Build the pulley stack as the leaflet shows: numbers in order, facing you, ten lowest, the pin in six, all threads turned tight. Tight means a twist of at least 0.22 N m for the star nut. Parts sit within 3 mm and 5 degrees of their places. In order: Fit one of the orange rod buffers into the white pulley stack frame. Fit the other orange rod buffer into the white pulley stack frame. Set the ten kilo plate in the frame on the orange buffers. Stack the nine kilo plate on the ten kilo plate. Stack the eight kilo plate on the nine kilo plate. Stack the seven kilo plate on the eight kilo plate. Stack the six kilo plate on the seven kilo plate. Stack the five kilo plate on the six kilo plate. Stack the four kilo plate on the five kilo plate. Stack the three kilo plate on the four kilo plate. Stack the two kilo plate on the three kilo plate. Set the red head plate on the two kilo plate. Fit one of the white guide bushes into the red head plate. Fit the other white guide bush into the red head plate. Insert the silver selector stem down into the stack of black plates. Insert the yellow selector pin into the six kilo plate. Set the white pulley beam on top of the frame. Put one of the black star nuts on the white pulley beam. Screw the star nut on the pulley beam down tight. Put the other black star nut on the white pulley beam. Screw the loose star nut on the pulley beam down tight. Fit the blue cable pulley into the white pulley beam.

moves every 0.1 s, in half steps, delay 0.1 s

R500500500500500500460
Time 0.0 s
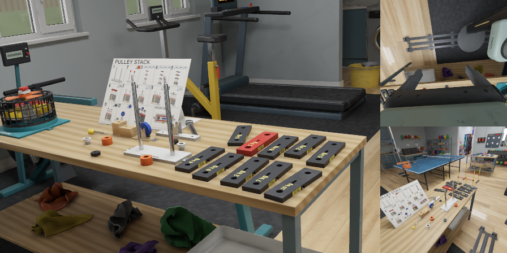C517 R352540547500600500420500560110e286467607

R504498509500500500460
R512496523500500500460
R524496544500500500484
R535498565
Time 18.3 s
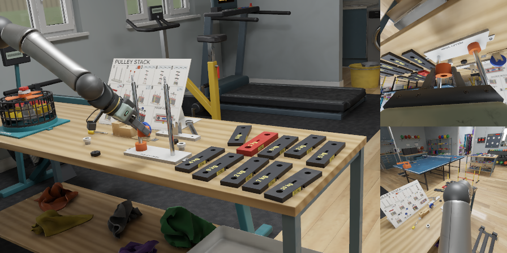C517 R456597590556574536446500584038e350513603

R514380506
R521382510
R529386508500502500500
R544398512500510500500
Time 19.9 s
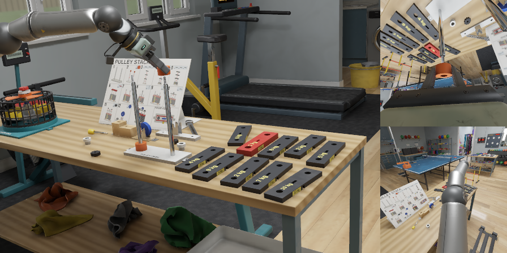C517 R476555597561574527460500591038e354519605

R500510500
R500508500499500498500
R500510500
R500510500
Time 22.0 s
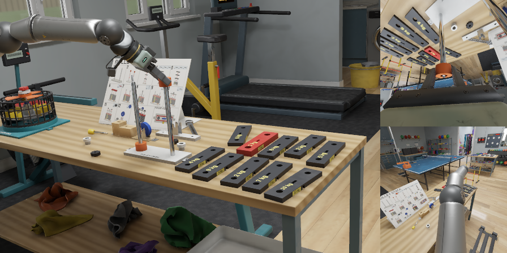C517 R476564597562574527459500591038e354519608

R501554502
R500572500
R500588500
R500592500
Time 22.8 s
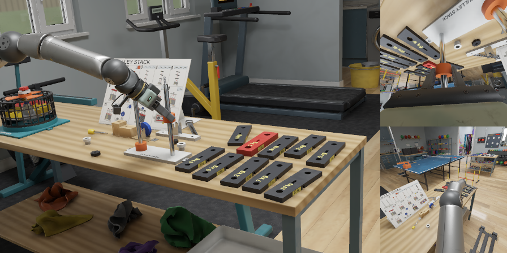C517 R476598597562574527459500591038e358530607

R498588501e518548500
R498578501e513544500
R500560500
R501542497
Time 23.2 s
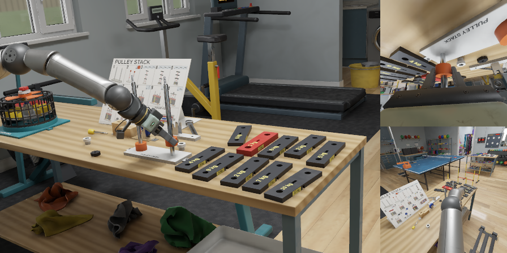C517 R476617597562574527459500591038e361539606

R500526500
R500518500
hold
R500502500
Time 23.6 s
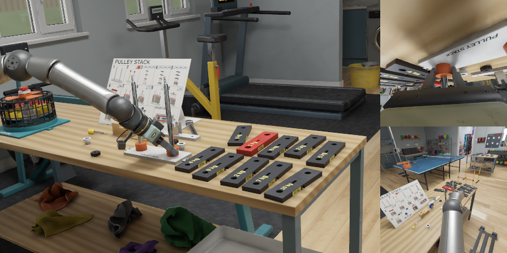C517 R476622597562574527460500591038e361542606

hold
hold
R498502501501500502530
hold
hold
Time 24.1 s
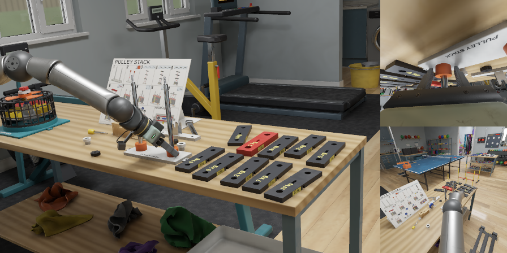C517 R476622597561574527460500591066e361542606

hold
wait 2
R488484495
R475470490
R461454484498500501500
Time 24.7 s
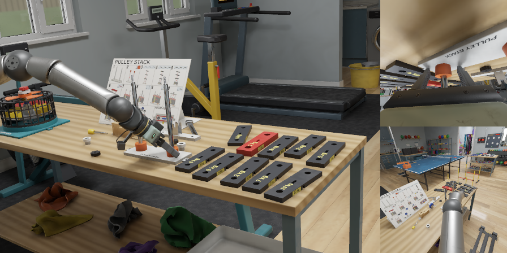C517 R475621597561574527459500591068e361540606

R445448483496496506500
R415450496492490515500
R391464510487482527500
R379480527483478533500
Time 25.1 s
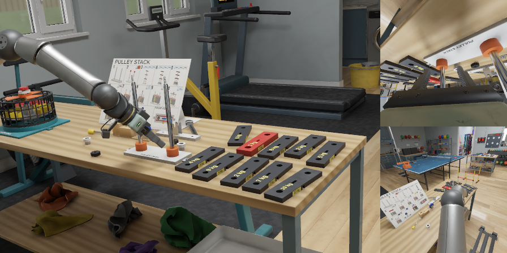C517 R463611594557578527457501590068e355522607

R378494537481478534500e463438565
R377502544479478533500e463446572
R378502548478478531500e461452573
R381498548476478532500
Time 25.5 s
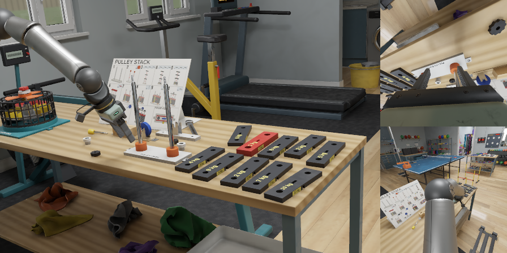C517 R433608602530593521441501581068e344504623

R386492548475478530500
R403482542479480526500
R424474531483486520500
R447472520488492513500
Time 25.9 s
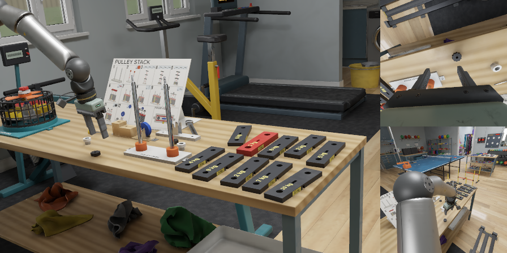C517 R410605612509599509429500571068e334496636

R469476513
R487486504
R496496502
hold
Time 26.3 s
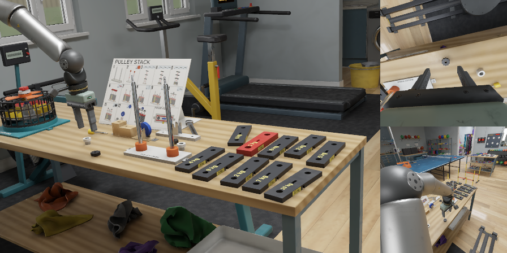C517 R404601614505600505428500569068e330493638

hold
hold
B500497500
B500492500
B500486500
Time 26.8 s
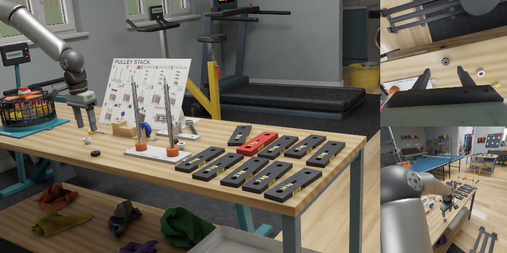C517 R405601613505600505428500569068e331493637

B500480500
B501475500
B501470500
B500464500
